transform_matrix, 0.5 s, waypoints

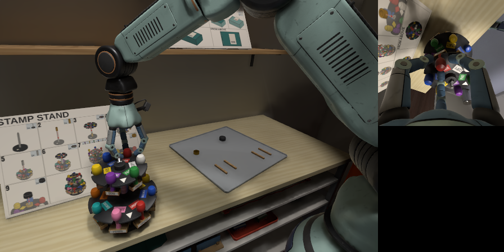R 498 275 191, 0 1 -100, -98 21 0, 35, tips 0 -26 146, 22 13 146, -22 13 146. Base. Camera 21 451 493, 69 -60 -41, -65 -76 3
matrix: -0.207 -0.978 -0.002 0.498 -0.978 0.207 0.012 0.275 -0.011 0.005 -1.000 0.191; gripper: 0.035; thumb: 0.000 -0.026 0.146; index: 0.022 0.013 0.146; middle: -0.022 0.013 0.146
base: 0.000 0.000 0.000

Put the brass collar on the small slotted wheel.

matrix: -0.208 -0.978 0.006 0.501 -0.978 0.208 0.016 0.258 -0.017 -0.002 -1.000 0.214; gripper: 0.039; thumb: 0.000 -0.028 0.146; index: 0.024 0.014 0.146; middle: -0.023 0.013 0.146
